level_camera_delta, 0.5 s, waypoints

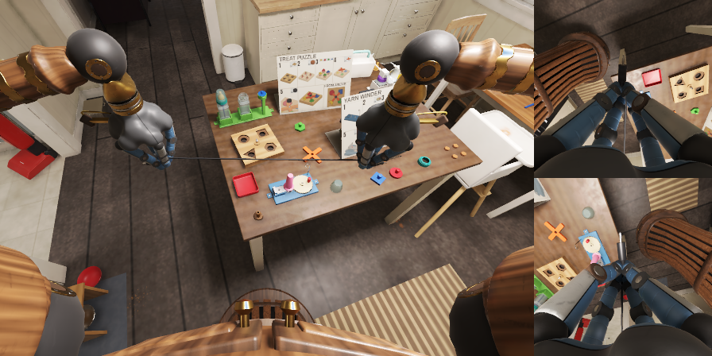R 271 500 375, 1 100 0, -71 0 -71, 0, tips 0 -8 181, 8 0 183, -1 9 183, -10 0 184. L -280 499 375, 0 100 0, -71 0 70, 0, tips 0 8 183, 11 -3 184, -2 -7 182, -12 2 182. Base. Head 0 57. Camera 937, 0 84 54, 100 0 0

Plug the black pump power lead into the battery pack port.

R502500499500500500500t500530478i455499467m501452467r546501466 L500499499500500500500t500465478i451503466m501544469r543498467 B498522495 E499500
